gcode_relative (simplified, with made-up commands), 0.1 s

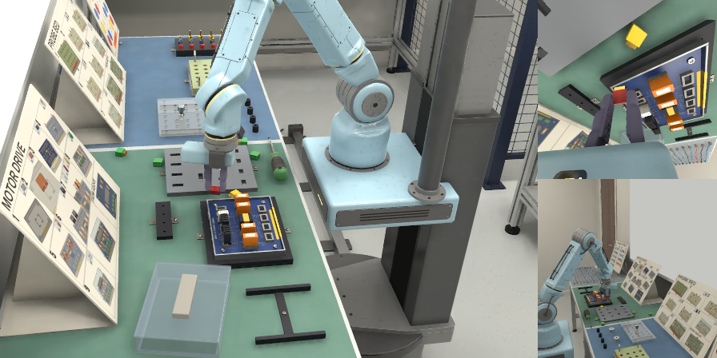R 441 262 65, 2 8 -100, -96 29 0, 19. Base. Camera 562 1447 852, -16 -82 -54, -99 16 4

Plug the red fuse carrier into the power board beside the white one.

G91 G1 X-2.4 Y9.7 Z2.0 A6.4 B-1.2 C3.9 S0.0
